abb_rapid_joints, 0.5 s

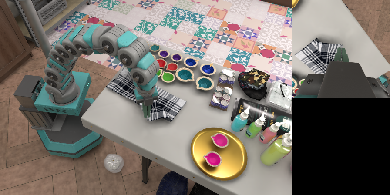R joints 13 11 6 9 -15 35 44, 580 -259 63, 5 -12 -99, -93 -38 0, 2. Torso joints 207. Camera 642 -753 856, -8 59 -80, 99 14 0
MoveAbsJ [12.8,10.8,5.6,9.0,-15.4,35.2,43.7], vmax, fine, tool0;
g_MoveTo 2.1;
Set_torso [207.4];

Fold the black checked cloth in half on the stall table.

MoveAbsJ [11.5,11.7,0.2,7.3,-16.8,35.6,33.8], vmax, fine, tool0;
g_MoveTo 0.0;
